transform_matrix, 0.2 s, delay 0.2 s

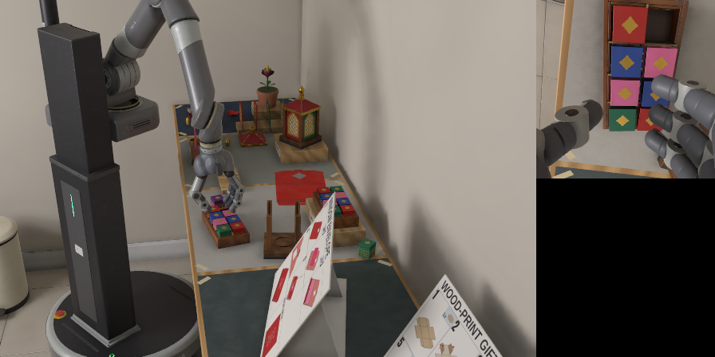R 18 -515 109, 6 -4 -100, 90 -44 7, 44, tips 0 -34 175, 30 32 178, 0 33 178, -30 32 178. Base. Camera -1174 -1859 1087, 65 62 -45, 69 -72 0
matrix: 0.437 0.897 0.059 0.018 0.899 -0.435 -0.043 -0.515 -0.013 0.072 -0.997 0.109; gripper: 0.044; thumb: 0.000 -0.034 0.175; index: 0.030 0.032 0.178; middle: 0.000 0.033 0.178; ring: -0.030 0.032 0.178
base: 0.000 0.000 0.000

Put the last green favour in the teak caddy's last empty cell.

index: 0.030 0.033 0.178
base: 0.003 0.000 -0.016
